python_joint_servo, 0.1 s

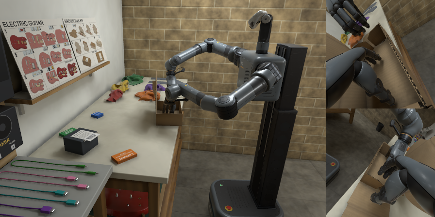R joints 83 76 -88 104 132 -54 -59, 531 -182 946, -5 -1 -100, 3 100 -1, 54, tips 17 12 124, 27 81 125, 6 83 125, -16 82 121. L joints 51 42 -58 100 77 -56 -26, 557 -4 867, 6 0 -100, -13 99 -1, 96, tips 17 12 122, 29 -106 123, 6 -108 125, -18 -107 121. Torso joints 647. Base. Camera 588 1389 1465, 1 -93 -37, -100 -2 2
right.servo_j([1.451, 1.328, -1.535, 1.812, 2.297, -0.949, -1.033])
right.gripper.move(0.054)
right.move_thumb(0.017, 0.012, 0.124)
right.move_index(0.027, 0.081, 0.125)
right.move_middle(0.006, 0.083, 0.125)
right.move_ring(-0.016, 0.082, 0.121)
left.servo_j([0.893, 0.727, -1.005, 1.746, 1.345, -0.986, -0.450])
left.gripper.move(0.096)
left.move_thumb(0.017, 0.012, 0.122)
left.move_index(0.029, -0.106, 0.123)
left.move_middle(0.006, -0.108, 0.125)
left.move_ring(-0.018, -0.107, 0.121)
torso.move(0.647)
base.move(0.000, 0.000, 0.000)

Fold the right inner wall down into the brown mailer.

right.servo_j([1.457, 1.282, -1.563, 1.816, 2.290, -0.911, -1.019])
right.gripper.move(0.051)
right.move_thumb(0.017, 0.015, 0.124)
right.move_index(0.027, 0.079, 0.124)
right.move_middle(0.006, 0.081, 0.124)
right.move_ring(-0.016, 0.081, 0.121)
left.servo_j([0.897, 0.730, -1.002, 1.754, 1.347, -0.992, -0.442])
left.move_thumb(0.017, 0.013, 0.121)
left.move_middle(0.006, -0.107, 0.125)
